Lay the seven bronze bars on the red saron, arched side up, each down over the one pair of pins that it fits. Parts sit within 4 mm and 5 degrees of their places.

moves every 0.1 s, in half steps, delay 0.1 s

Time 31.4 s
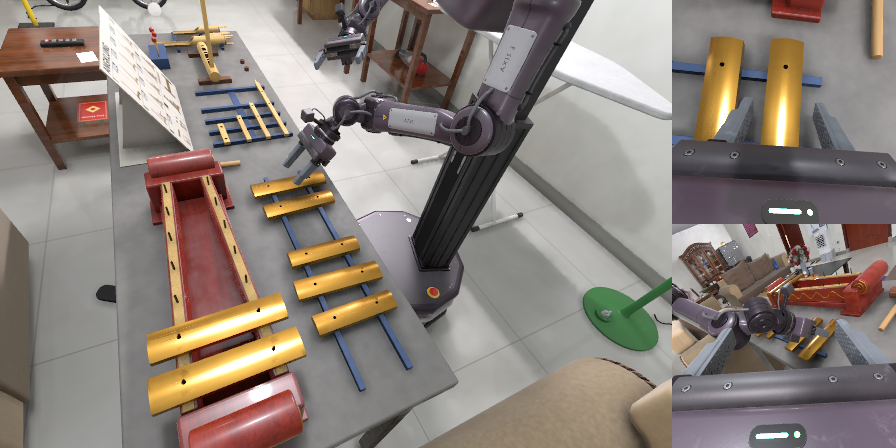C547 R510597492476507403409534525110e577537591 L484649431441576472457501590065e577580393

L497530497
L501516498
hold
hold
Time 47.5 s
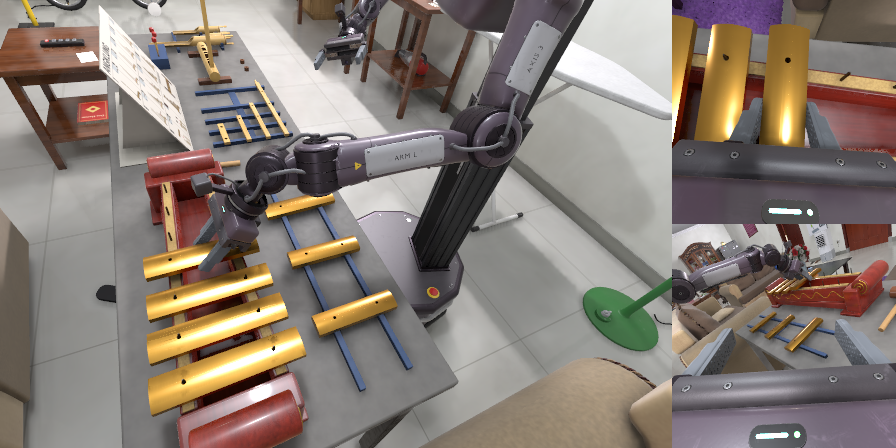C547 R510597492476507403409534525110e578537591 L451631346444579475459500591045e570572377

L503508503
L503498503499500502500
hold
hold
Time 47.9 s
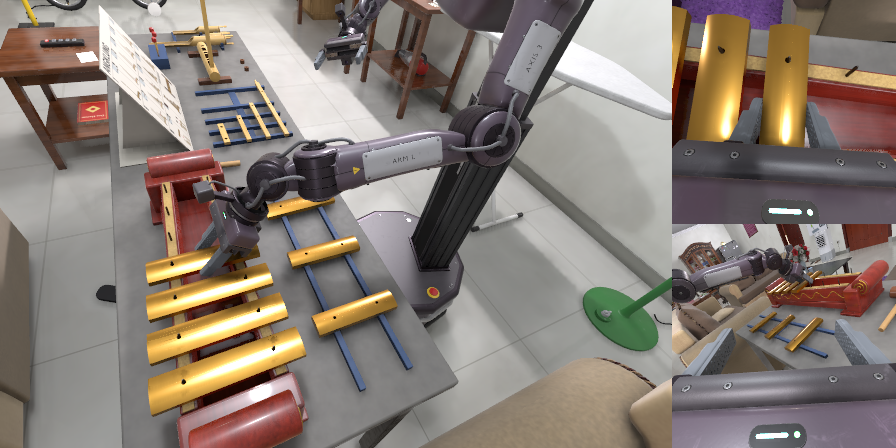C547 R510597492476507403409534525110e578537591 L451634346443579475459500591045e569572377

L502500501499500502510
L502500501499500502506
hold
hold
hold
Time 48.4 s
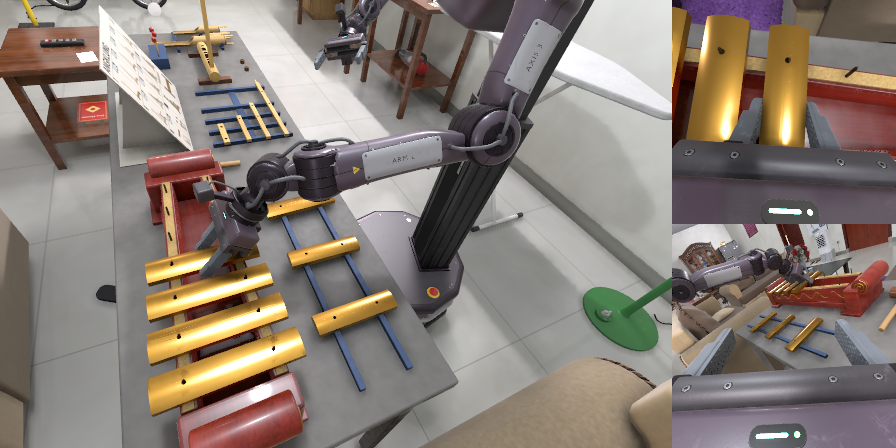C547 R510597492476507403409534525110e577537591 L451634346443578475459500591045e569572377

L504500501
L504488501
L503468500e503504503
L509452508
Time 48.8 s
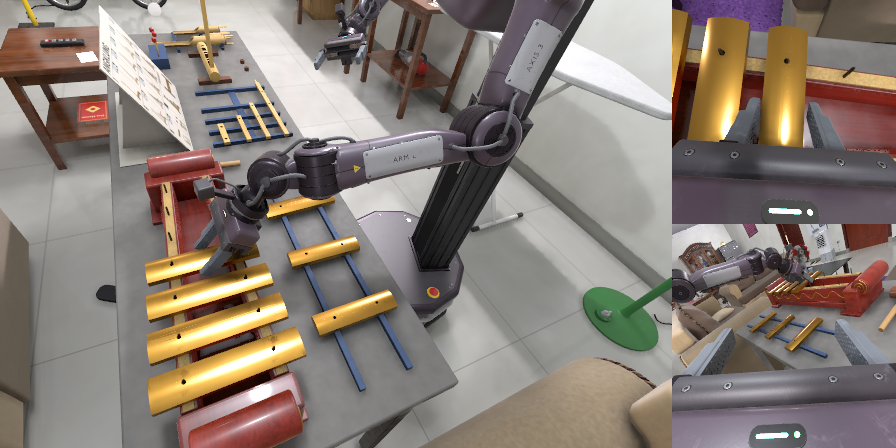C547 R510597492476507403409534525110e577537591 L451632347443578474459500591051e570572377

L520444526
L536452547
L551476570
L560496582e563512515
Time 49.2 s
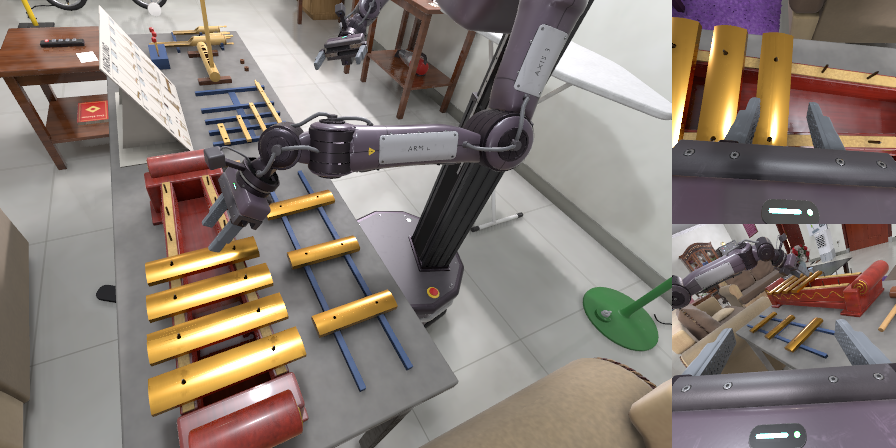C547 R510597492476507403409534525110e578537591 L456621354443578474459500591051e576574377

L563504585
L561512586502498501500
L560516582
L560520582
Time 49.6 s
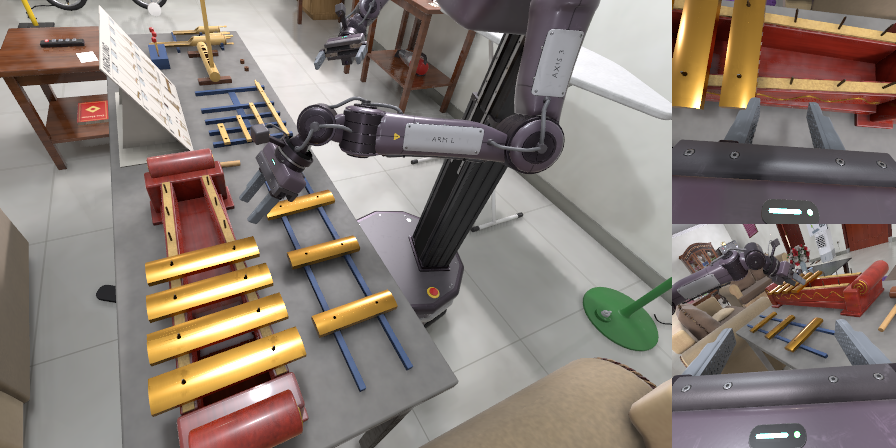C547 R510597492476507403409534525110e577537591 L470623373443578474458499591051e590575378

L560522582e525486482
L560524582500498500500e514488483
L560524582e500490482
L560524582e489494486
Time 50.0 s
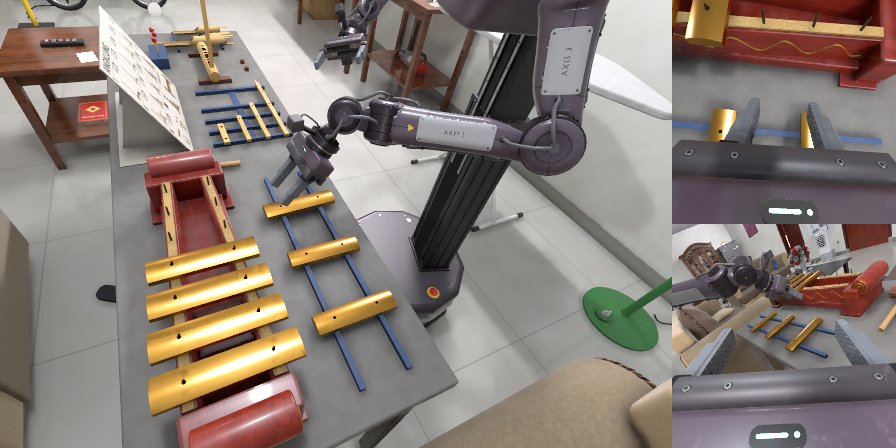C547 R510597492476507403409534525110e577537591 L483628392443578474458499591051e597572374

L559524579e481502498
L553522571500498500500e480508509
L548518562e479512519
L536514547e485512521
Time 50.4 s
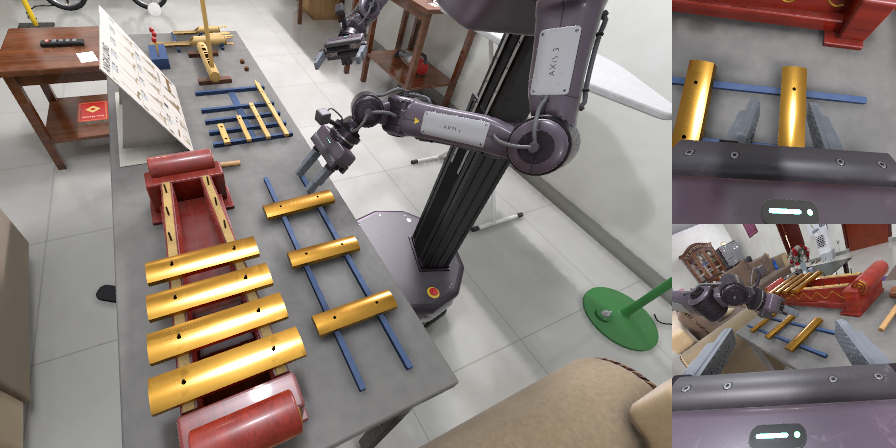C547 R510597492476507403409534525110e577537591 L495633409443578473457499590051e594572373

L526510534
L516506521
L508502506500498500500
hold
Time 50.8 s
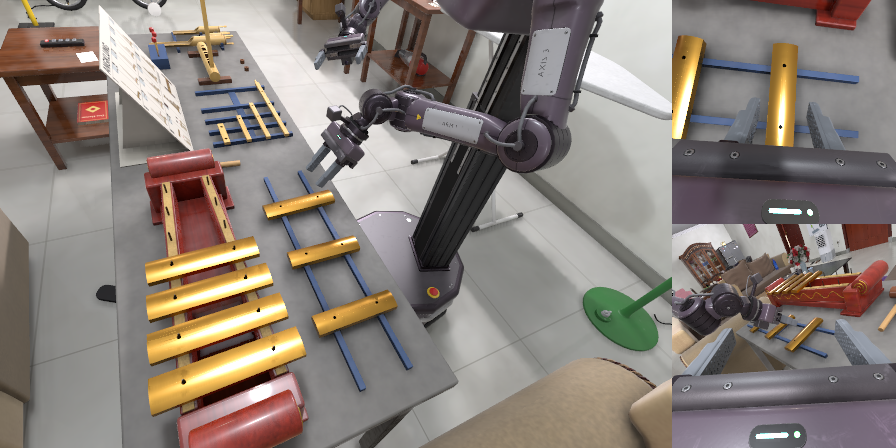C547 R510597492476507403409534525110e577537591 L500635415443578473457500590051e592574376

hold
L492516494500500500511
L480534489
L471548484
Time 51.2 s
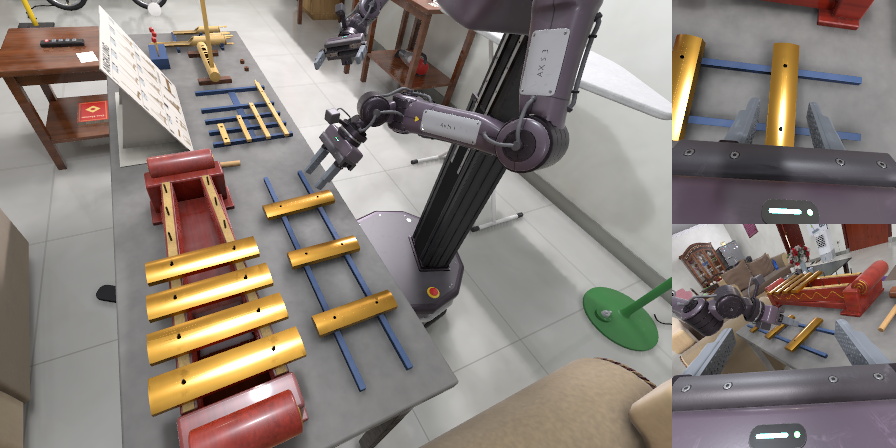C547 R510597492476507403409534525110e577537591 L498638414444578472456500590051e591574377

L468558482
L471560484
L479556488
L491544492
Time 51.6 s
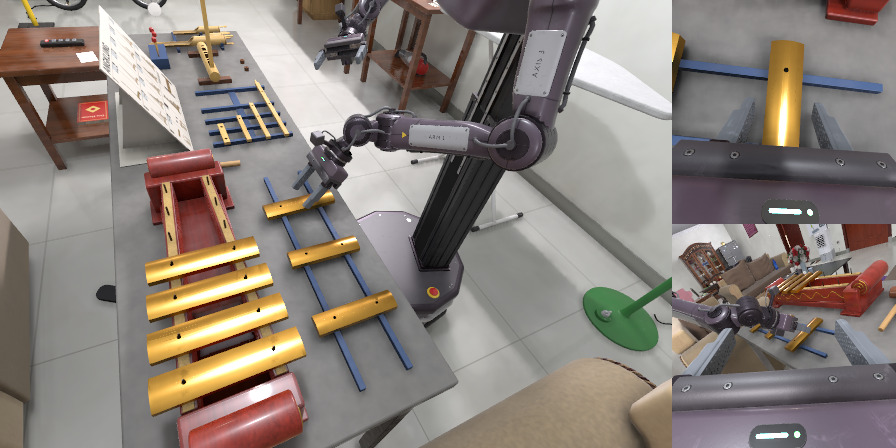C547 R510597492476507403409534525110e577537591 L492651411444578472456500590062e590576380

L500530497
L503516500
hold
L503498500499500502500
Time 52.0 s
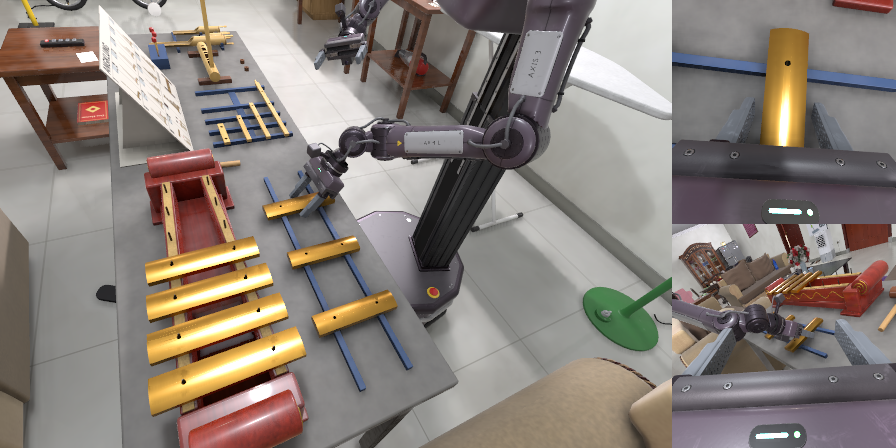C547 R510597492476507403409534525110e577537591 L491657411444578473456500590062e589577383

L501498498
hold
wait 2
L503498500500500500460
L503500500500500500460
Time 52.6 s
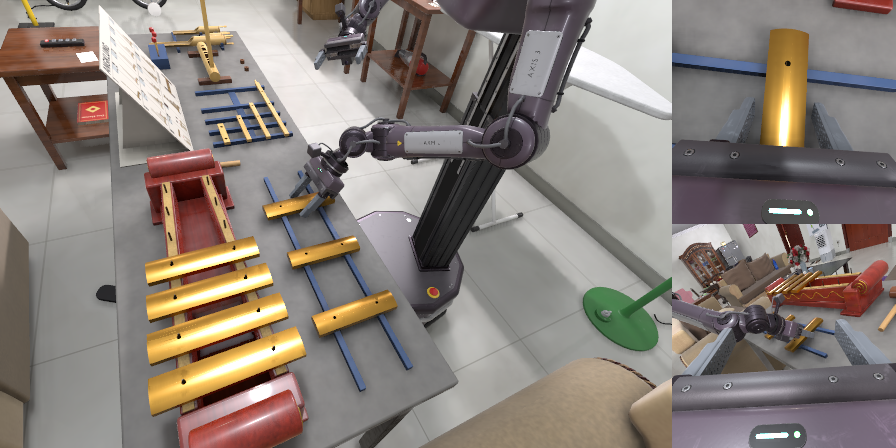C547 R510597492476507403409534525110e577537591 L491657411443577472456500590062e588577383

L501500498500500500460
L501498498500500500460
L501498498502500501460
L501498498502500501490
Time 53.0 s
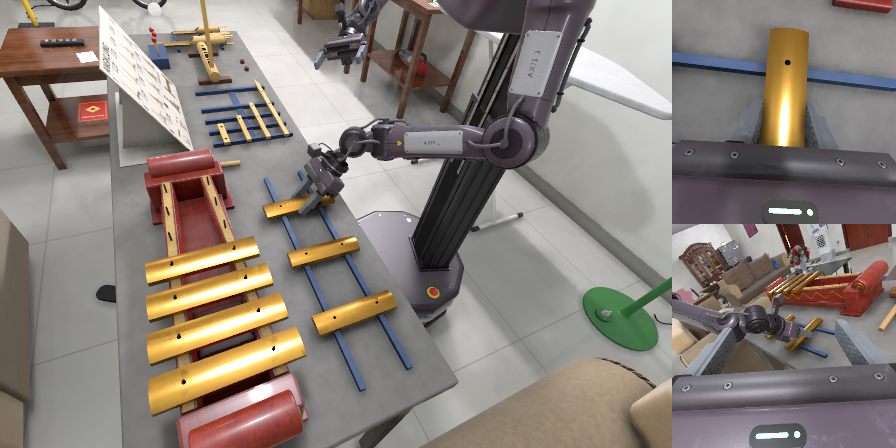C547 R510597492476507403409534525110e577537591 L491657411443577472456500590044e588577383

L501488498500500500490
L501468498500500500490
L498440499e508492484
L500418500e508490478
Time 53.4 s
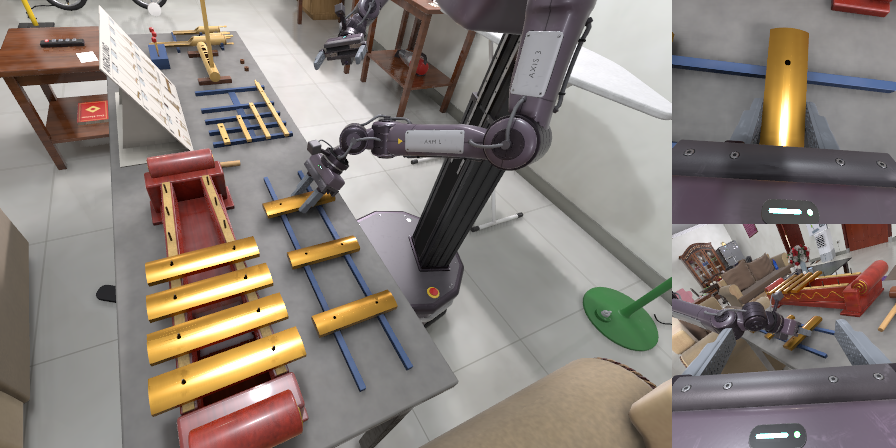C547 R510597492476507403409534525110e577537591 L491653410444578472456500590044e589577382

L498402499e500488472
L489394488
L473402473500502503500
L457418455
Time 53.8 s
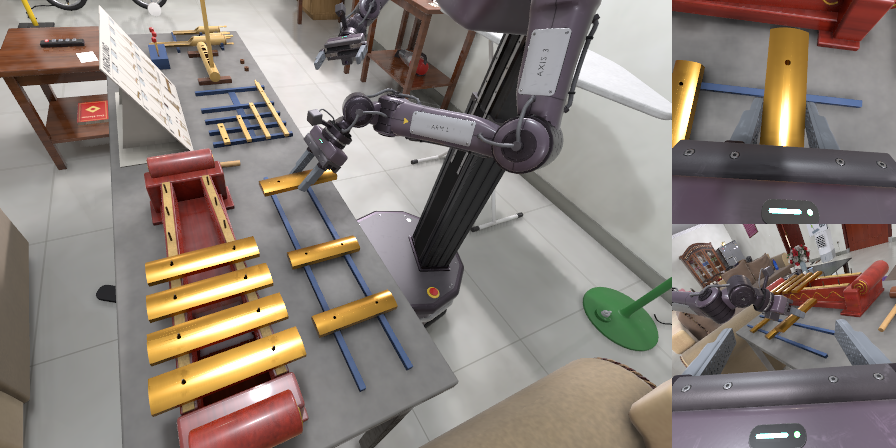C547 R510597492476507403409534525110e577537591 L489633409444578473457500590044e589574376

L443438441
L433462430e503512525
L431480426499502502500
L432488425
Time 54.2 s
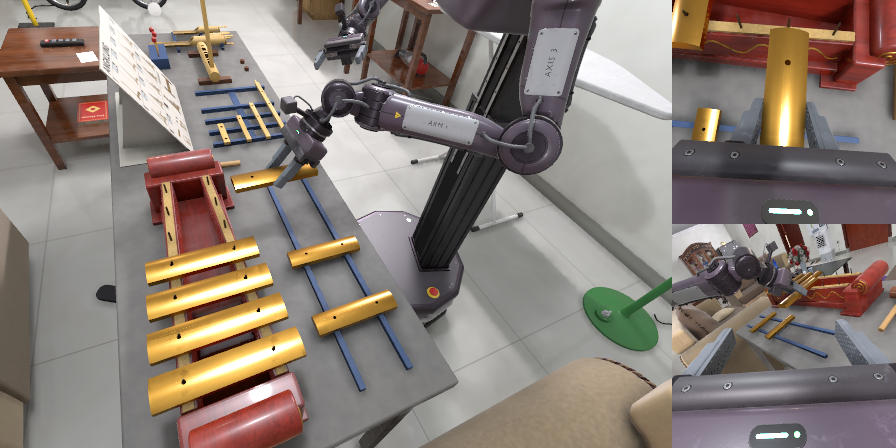C547 R510597492476507403409534525110e577537591 L476623395443578473457500590044e590574376

L431490426
L430492425
L430490425500502503500e442506520
L430490428e437500514
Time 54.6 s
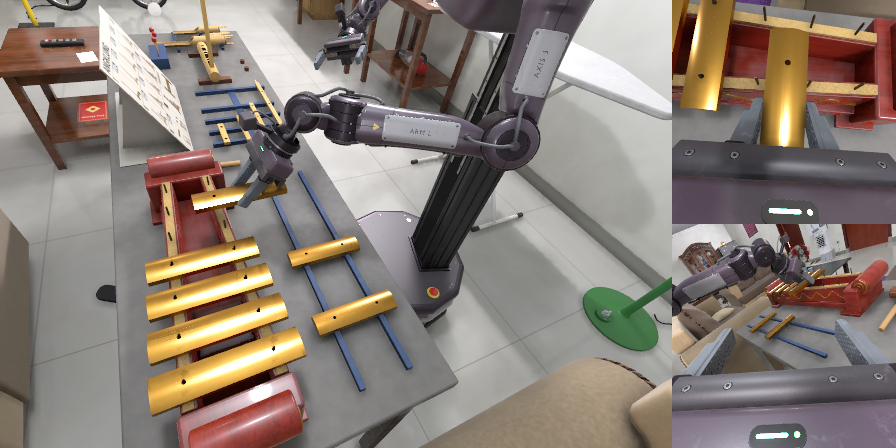C547 R510597492476507403409534525110e577537591 L460623379443578474458500591044e583576382

L438490437e437492505
L447492444e442488499
L460496460497502503500e454488496
L475500474
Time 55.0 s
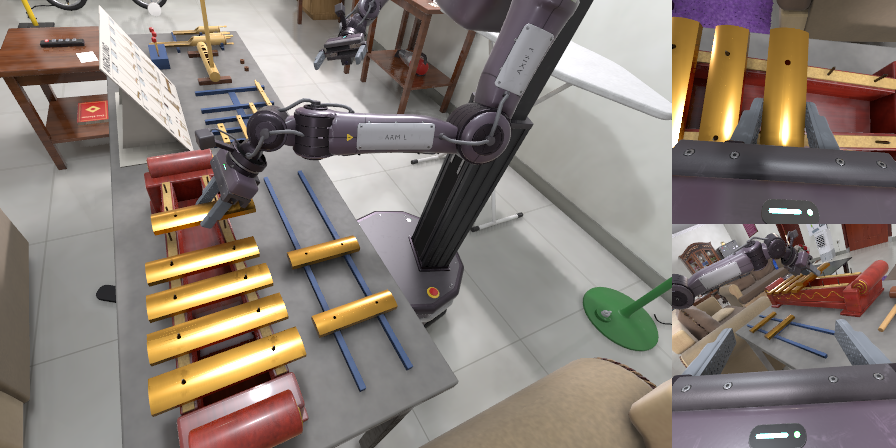C547 R510597492476507403409534525110e578537591 L447624365443578475459500591044e570576384

L489500486
hold
hold
hold
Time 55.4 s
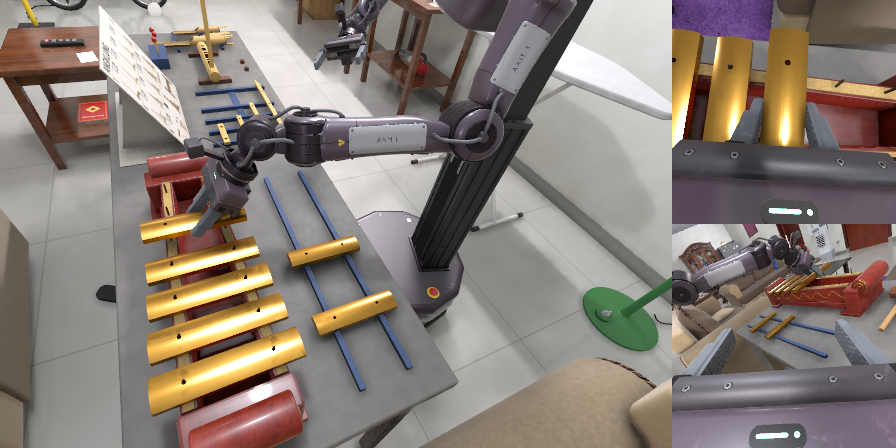C547 R510597492476507403409534525110e578537591 L444626362442578475460500592044e566574383

hold
L502492501
hold
L500490503
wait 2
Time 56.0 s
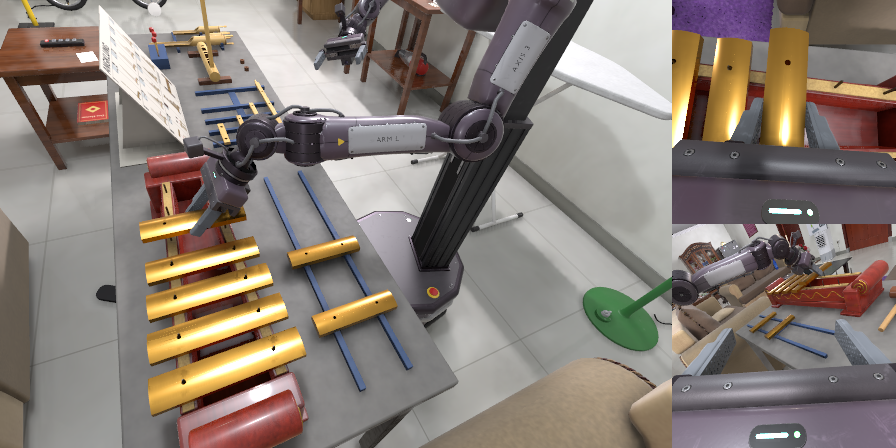C547 R510597492476507403409534525110e578537591 L444626362442578474460500592044e566574383

hold
L506498502
L506506502
L506510499
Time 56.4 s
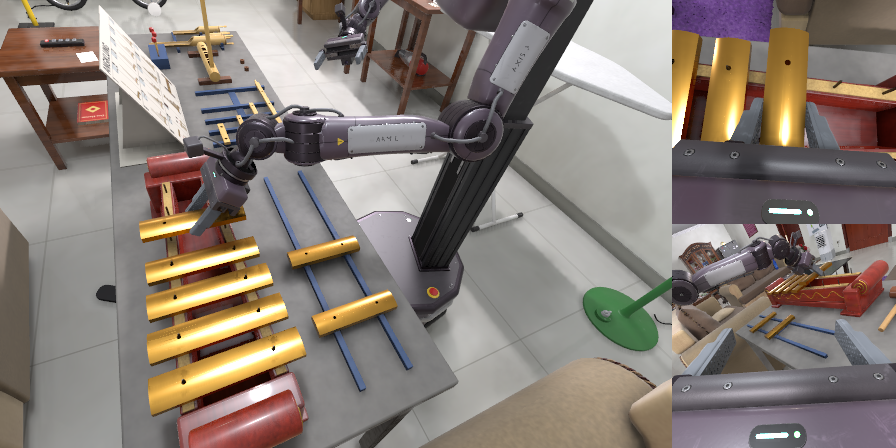C547 R510597492476507403409534525110e578537591 L444626363442578474460500592044e566574383

L503508500
L502508501
L504512501
L504514501
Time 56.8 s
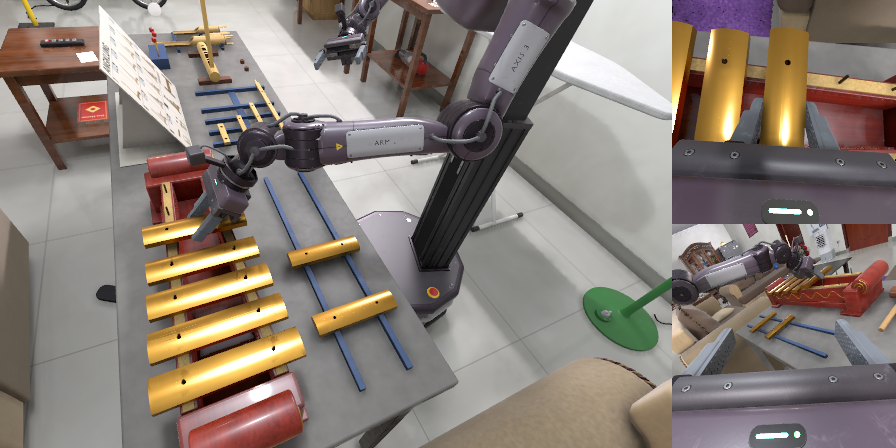C547 R510597492476507403409534525110e578537591 L444630363442578474460500592044e565574383

L504512501
L503504503
L503496503
hold
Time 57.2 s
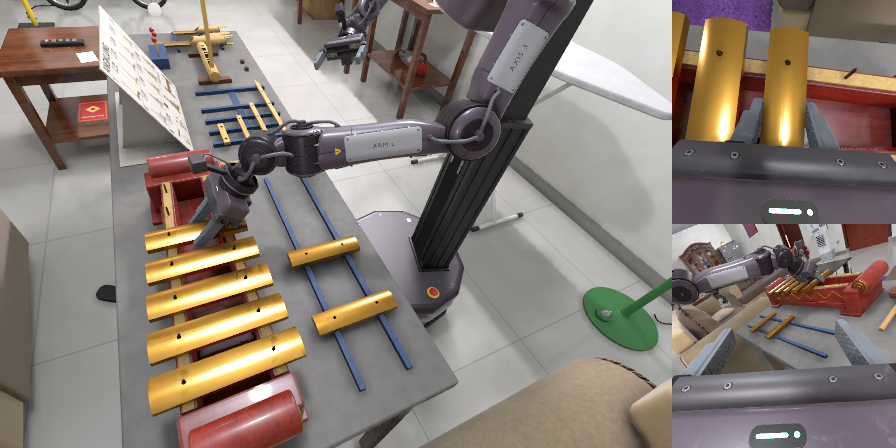C547 R510597492476507403409534525110e578537591 L444634363442577474460500592044e565574384

hold
hold
hold
L506492499
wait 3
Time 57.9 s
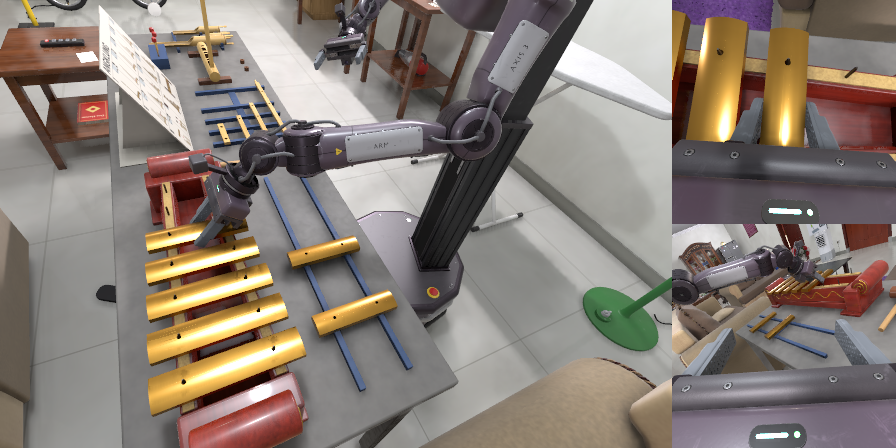C547 R510597492476507403409534525110e578537591 L444634362442577474460500592044e565574384

L502498501500500500510
L502498501500500500506
hold
hold
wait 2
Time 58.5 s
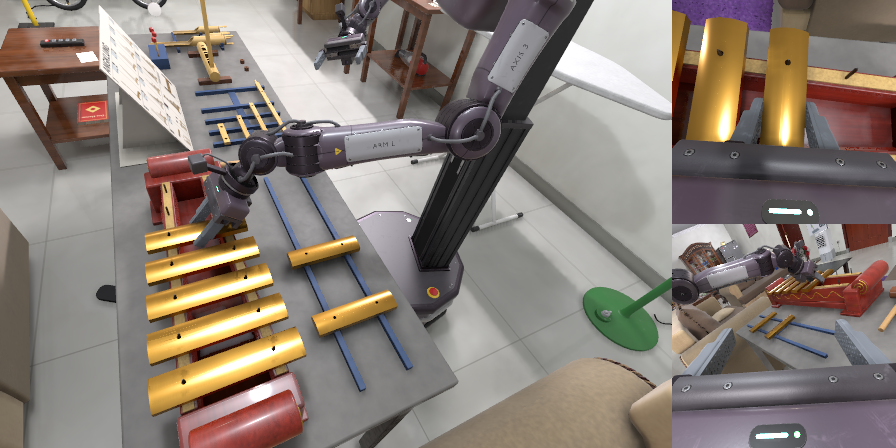C547 R510597492476507403409534525110e577537591 L444634362442578474460500591044e565574384

hold
hold
L504496498
L503478500
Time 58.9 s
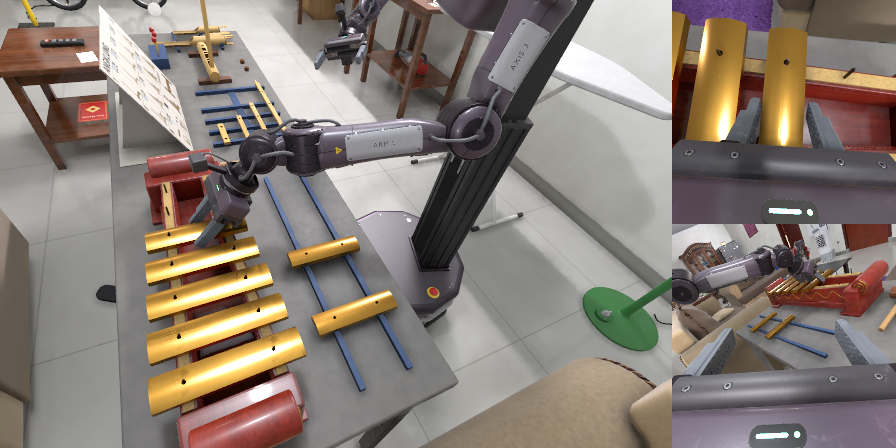C547 R510597492476507403409534525110e578537591 L444633363442577474460500592050e565574384

L507456498e507504501
L529444493
L555446486
L582466479
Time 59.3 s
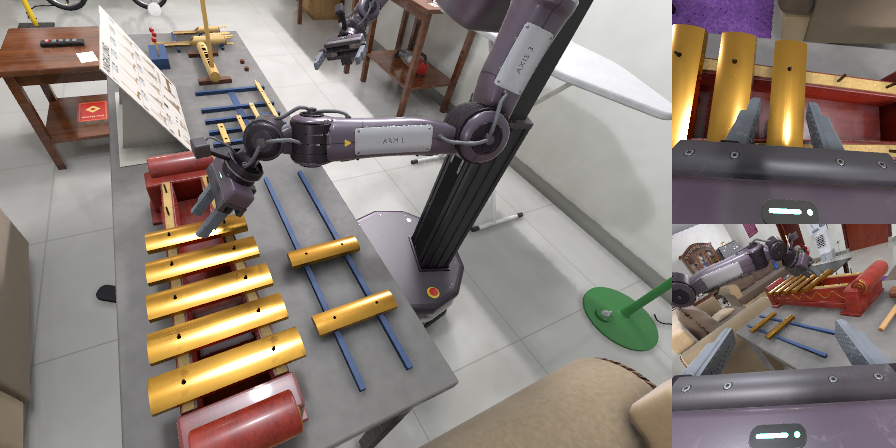C547 R510597492476507403409534525110e578537591 L448624362442578474460500592050e569575383

L601490474e591510502
L609504470e599506508
L610508473e596498509
L608514472e595492507
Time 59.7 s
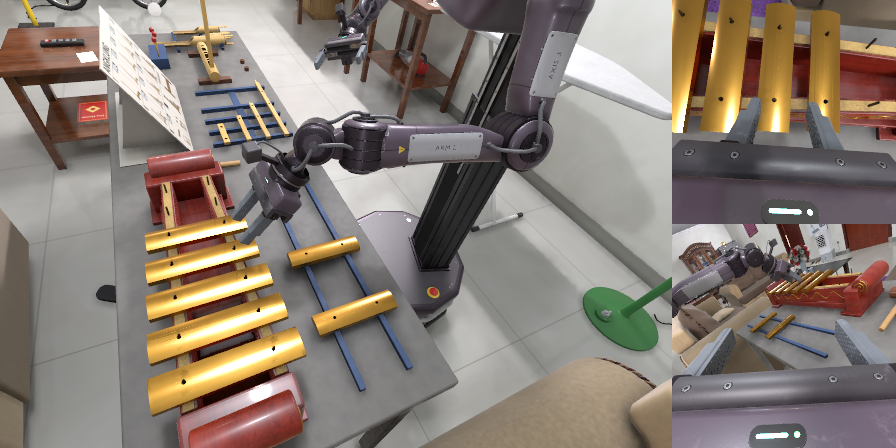C547 R510597492476507403409534525110e577537591 L470622356442577474460500592050e588577383

L607518473e592486510
L607522473e588480512
L608524472e587474514
L605524472e581468514
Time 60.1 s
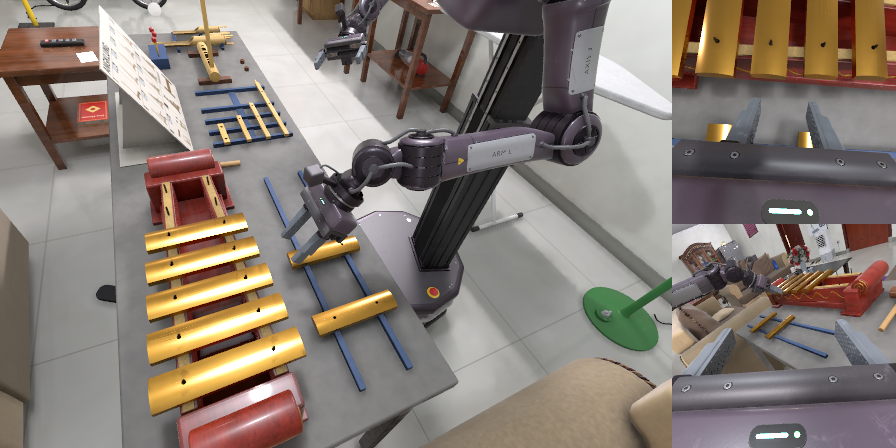C547 R510597492476507403409534525110e577537591 L494626350442577474460500592050e610574385

L605524472e576464518
L605524472e572462520
L603524475e565462519
L592520479e553466517
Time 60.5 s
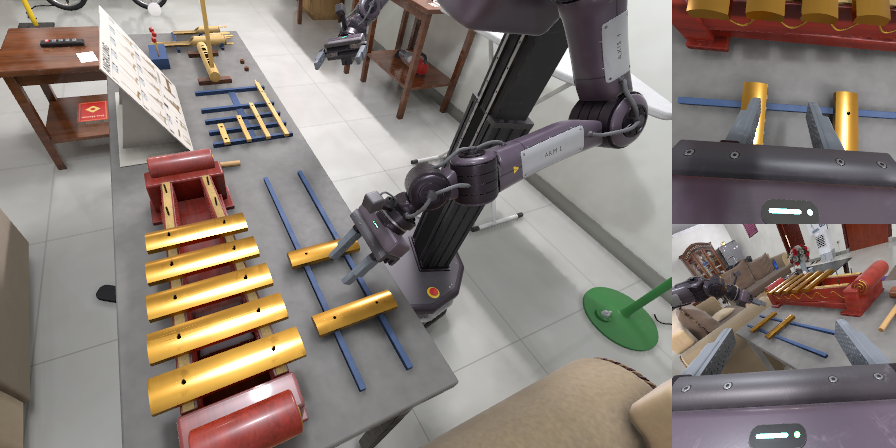C547 R510597492476507403409534525110e577537591 L517631344442577475460500592050e627566389

L578516481
L557514484
L539510490
L519504495
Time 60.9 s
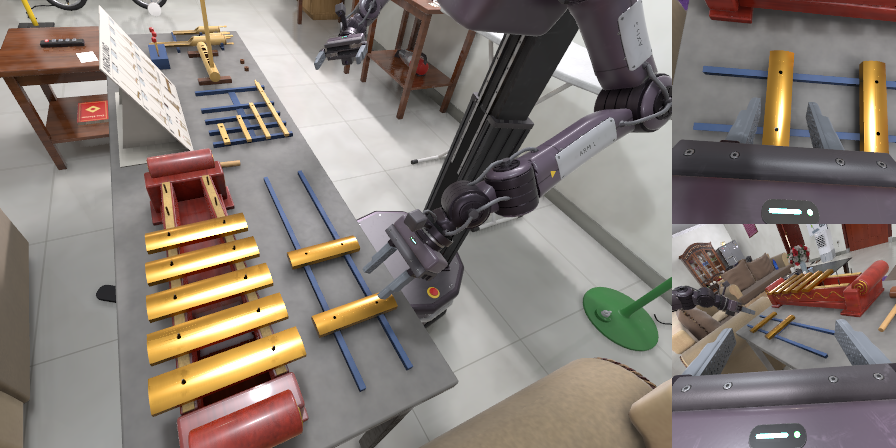C547 R510597492476507403409534525110e577537591 L532635340442577474460500592050e637559392

L507500498
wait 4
L500500500
hold
hold
L502500501
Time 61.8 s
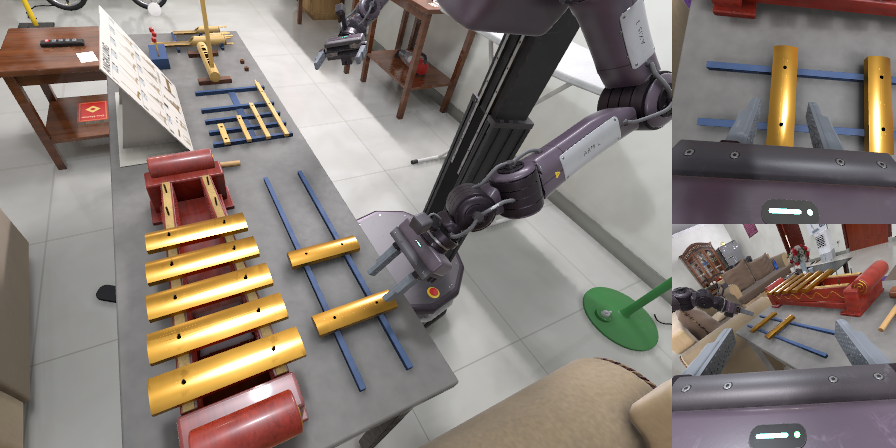C547 R510597492476507403409534525110e577537591 L533635340442578474460500592050e638558392

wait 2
L491516495502500501511
L480534489
L470548486
L466558485e454536491
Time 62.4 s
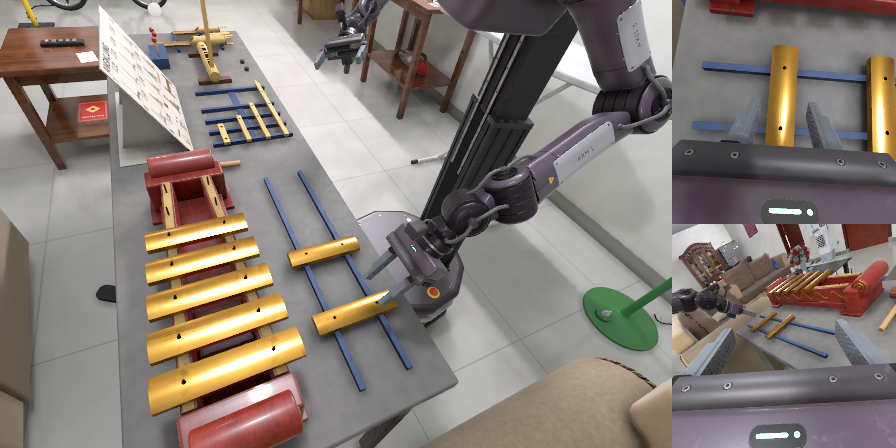C547 R510597492476507403409534525110e577537591 L531639339442577475460499592050e635560391

L470562486
L479558491499498502500
L491544495
L500530500500500500500
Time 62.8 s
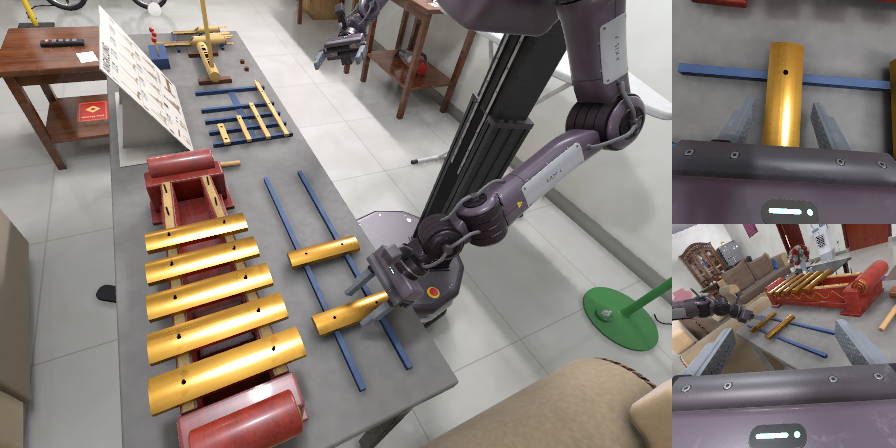C547 R510597492476507403409534525110e577537591 L524653336442577474459500591061e625567388

L503514500
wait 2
L500498500500500500460
L502500501500500500460
L502500501500500500460
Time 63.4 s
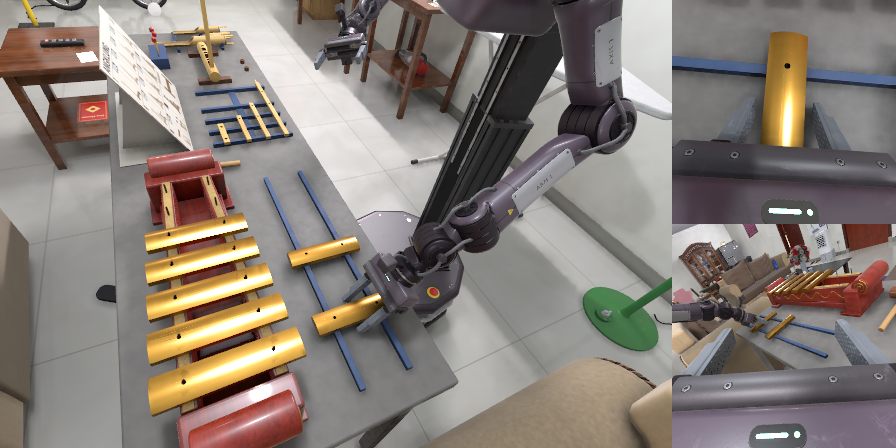C547 R510597492476507403409534525110e577537591 L524657336442577474459500591061e623568388

hold
hold
L501498498500500500460
L500498500500500500490
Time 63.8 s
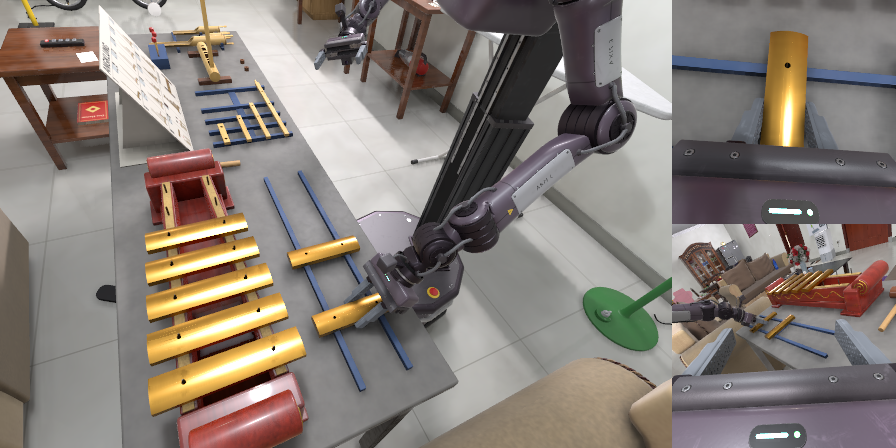C547 R510597492476507403409534525110e577537591 L524657336442577474459500591042e623568388

L500498500500500500490
L500494500500500500490
L500476500
L500452500e517488504
L500422497e527482504
L499400504e530478501
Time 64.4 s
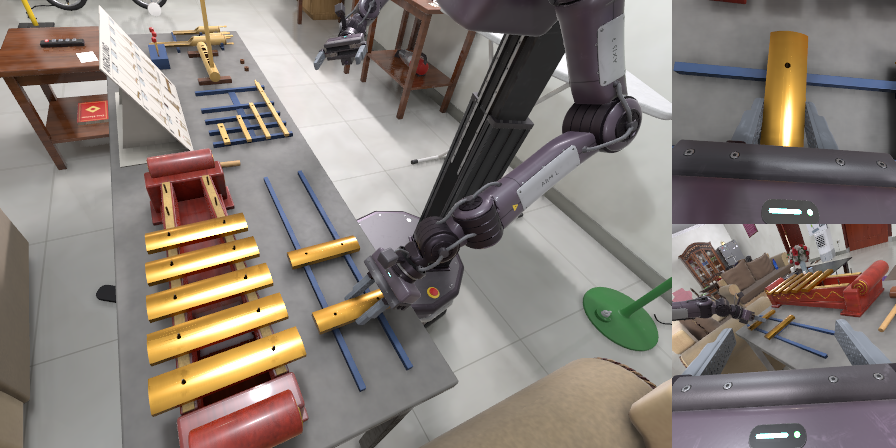C547 R510597492476507403409534525110e577537591 L524651336443578475459500591042e625567388

L488390508e525480497
L470392514
L446410526
L424430536
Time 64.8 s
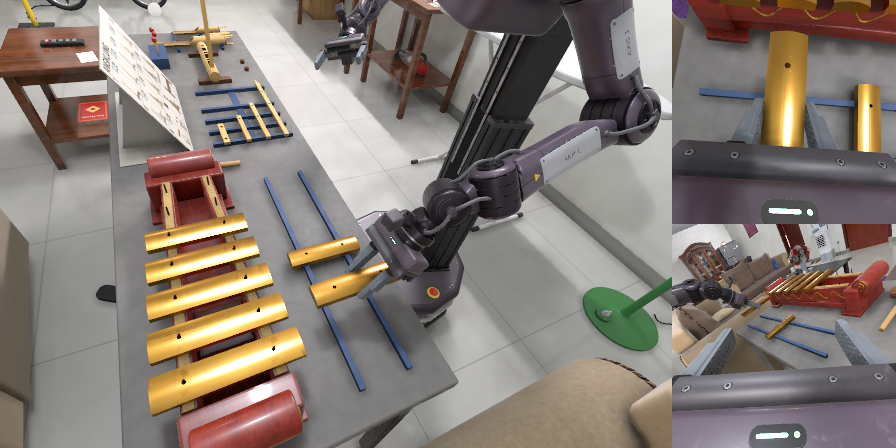C547 R510597492476507403409533525110e577537591 L520630338443578474459500591042e630563387

L409456545e446532490
L405478547e435536494
L404488548e429534492
L406490550e426528489
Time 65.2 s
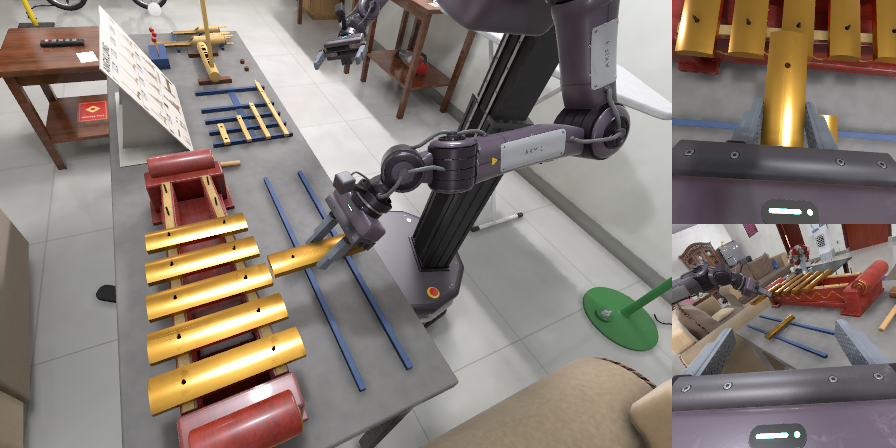C547 R510597492476507403409534525110e577537591 L500624348443578474459500591042e619569385

L406492550e424524489
L404492551e418520490
L406490550e415516493
L406490550e412512498
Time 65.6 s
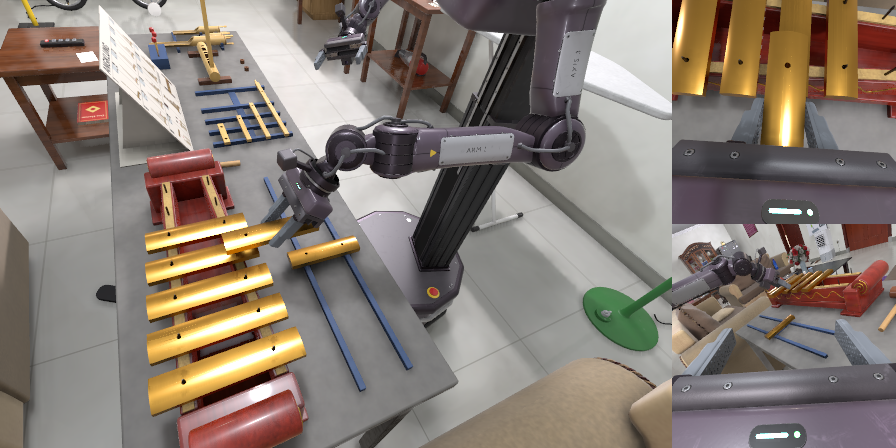C547 R510597492476507403409534525110e577537591 L478624358443578474459500591042e601575382

L404490551e408508502
L404490551e405504506
L407490551e404498510
L410492548e406492517
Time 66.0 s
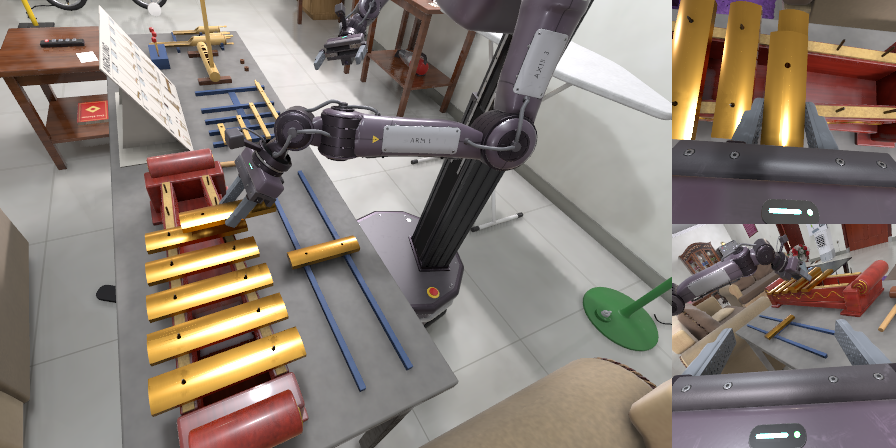C547 R510597492476507403409534525110e578537591 L456623369443578474459500591042e581577382

L421492544e415488519
L434494537e428486519
L456500526e448488517
L475506515
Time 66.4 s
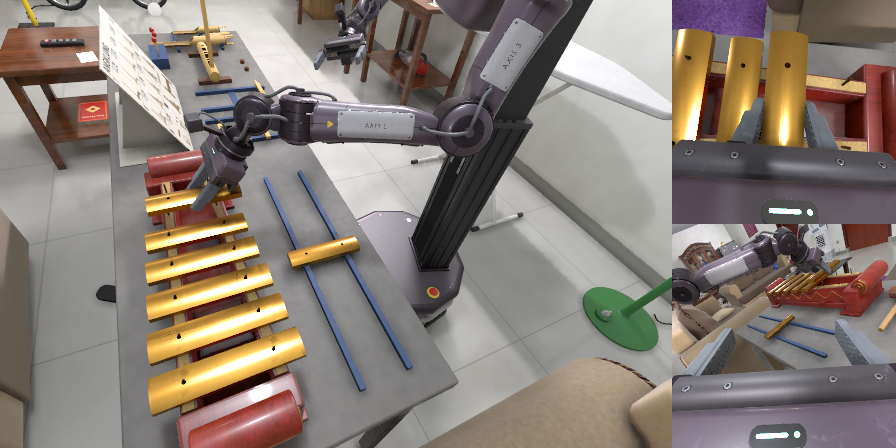C547 R510597492476507403409534525110e578537591 L439624377443578474459500591042e563574386

L491502508
hold
hold
L504494501
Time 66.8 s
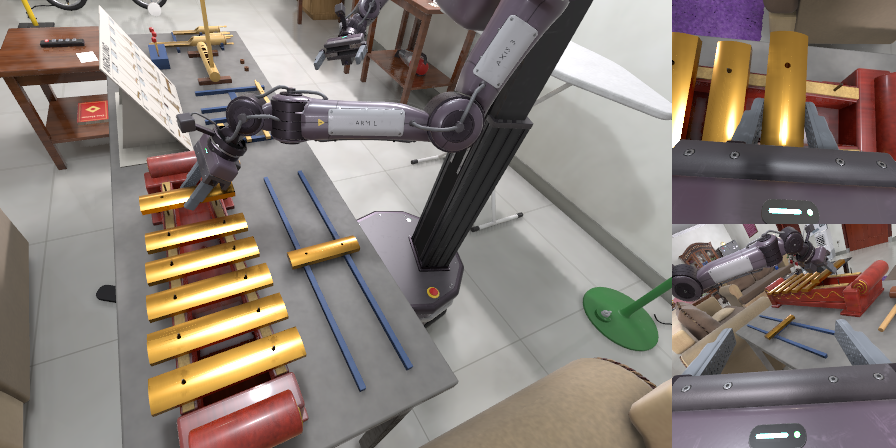C547 R510597492476507403409534525110e578536591 L437626378442578474459500591042e559573387

L504494501499500502500
hold
L503496500
L504502501
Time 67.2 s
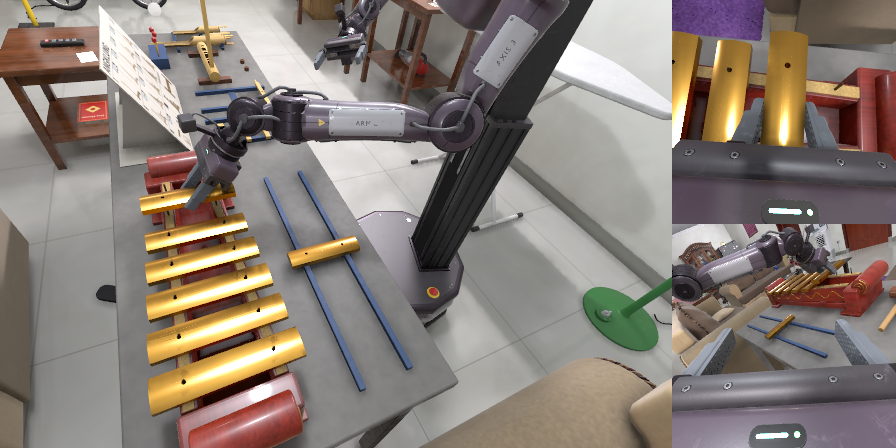C547 R510597492476507403409534525110e578537591 L437626378442577474459500591042e559573387

L504506501
L504508501
L503508503500500503500
L504512501
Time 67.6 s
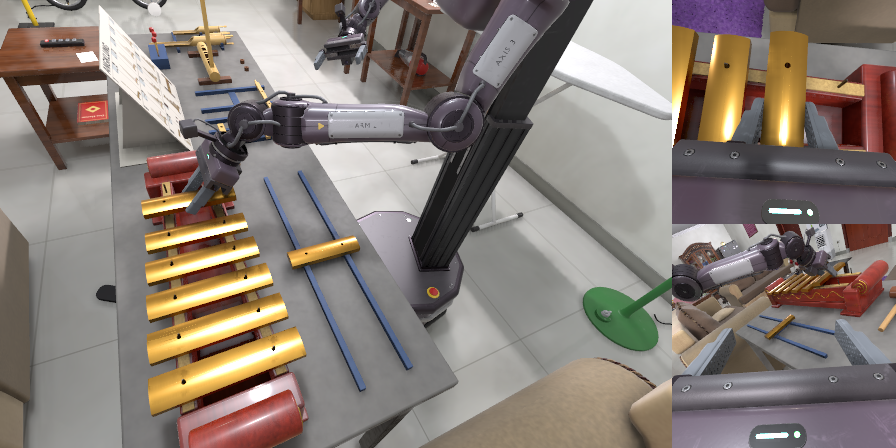C547 R510597492476507403409534525110e578537591 L437629378442577474459500591042e559573388

L504516501
L503514500
L503510500
hold
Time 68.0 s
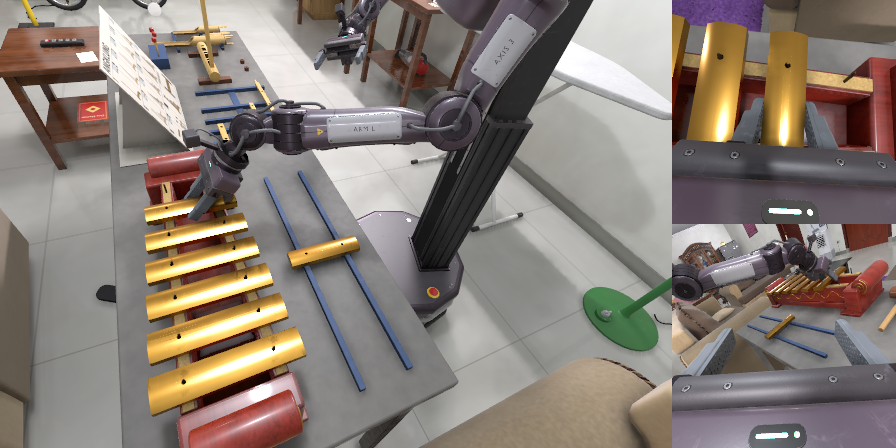C547 R510597492476507403409534525110e578537591 L437634378442577474459500591042e558573388

hold
L504498501500500500510
L503498500500500500506
hold
hold
